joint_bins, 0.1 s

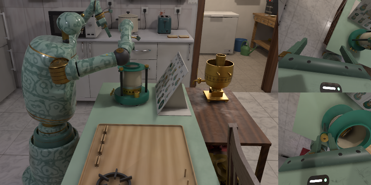R joints 115 -1 -69 78 -145 147 172, 496 49 233, 0 0 -100, 50 -87 0, 23. L joints 162 74 -94 121 162 -136 101, 415 342 346, 42 0 -91, -1 -100 0, 110. Torso joints 178. Base. Camera 272 -1500 705, 18 90 -41, 98 -19 1

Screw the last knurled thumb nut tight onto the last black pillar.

128 128 128 129 128 128 129 79 128 128 128 128 128 128 128 255 128 128 128 128
